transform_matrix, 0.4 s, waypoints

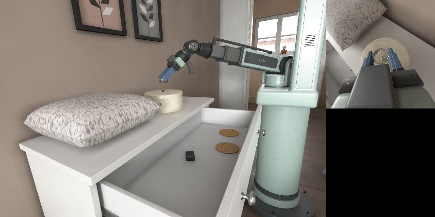R 545 620 316, 48 59 -65, 78 -63 0, 44. Camera 67 1358 377, 54 -81 -25, -84 -54 -7
matrix: 0.410 0.778 0.475 0.545 0.509 -0.628 0.588 0.620 0.756 0.001 -0.654 0.316; gripper: 0.044

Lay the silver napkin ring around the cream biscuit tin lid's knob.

matrix: 0.411 0.777 0.477 0.548 0.510 -0.630 0.586 0.618 0.756 0.002 -0.654 0.316; gripper: 0.040
